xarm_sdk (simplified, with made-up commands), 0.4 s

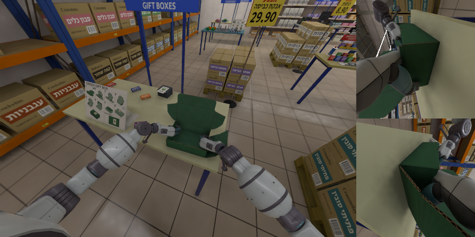R 672 -124 811, 82 -15 -55, 18 98 -1, 0, tips 21 46 152, 31 63 155, 7 63 152. L 723 123 834, 82 -20 -53, 22 98 -3, 16, tips 20 -45 151, 30 -86 153, 6 -77 154. Base. Head 8 45. Camera 161 12 1499, 70 10 -71, 14 -99 0
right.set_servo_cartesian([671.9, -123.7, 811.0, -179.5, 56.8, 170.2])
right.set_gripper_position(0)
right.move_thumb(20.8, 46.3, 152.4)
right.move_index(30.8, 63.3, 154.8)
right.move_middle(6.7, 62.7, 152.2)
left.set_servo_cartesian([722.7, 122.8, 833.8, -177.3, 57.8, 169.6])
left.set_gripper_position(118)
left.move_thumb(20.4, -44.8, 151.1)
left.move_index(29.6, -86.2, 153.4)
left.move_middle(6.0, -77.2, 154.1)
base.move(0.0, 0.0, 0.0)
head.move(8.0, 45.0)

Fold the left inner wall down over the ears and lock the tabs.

right.set_servo_cartesian([672.9, -125.3, 795.6, -179.3, 58.4, 170.6])
right.set_gripper_position(3)
right.move_thumb(25.3, 77.3, 138.9)
right.move_index(28.1, 41.1, 143.8)
right.move_middle(6.9, 54.6, 148.6)
left.set_servo_cartesian([723.4, 125.0, 830.4, -171.2, 57.5, 169.4])
left.set_gripper_position(0)
left.move_thumb(25.2, -69.7, 141.9)
left.move_index(29.4, -72.8, 150.1)
left.move_middle(6.0, -64.0, 148.9)
